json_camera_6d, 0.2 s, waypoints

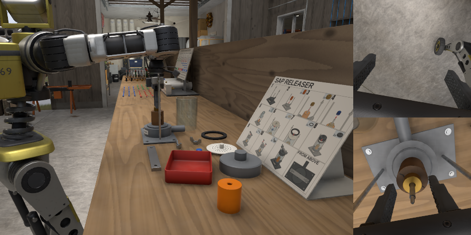R -83 -57 1118, 1 97 23, 18 22 -96, 52. L -789 -225 1366, 1 97 23, 70 16 -70, 110. Base. Camera 342, -1 -97 -23
{"right": {"position": [-0.083, -0.057, 1.118], "rotation": [0.984, -0.047, 0.170, 0.176, 0.221, -0.959], "gripper": 0.052}, "left": {"position": [-0.789, -0.225, 1.366], "rotation": [0.714, -0.166, 0.681, 0.700, 0.160, -0.695], "gripper": 0.110}, "base": [0.000, 0.000, 0.000]}

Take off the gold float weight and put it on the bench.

{"right": {"position": [-0.083, -0.044, 1.121], "rotation": [0.984, -0.048, 0.171, 0.177, 0.223, -0.959], "gripper": 0.052}, "left": {"position": [-0.789, -0.225, 1.366], "rotation": [0.714, -0.166, 0.681, 0.701, 0.160, -0.695], "gripper": 0.110}, "base": [0.000, 0.000, 0.000]}
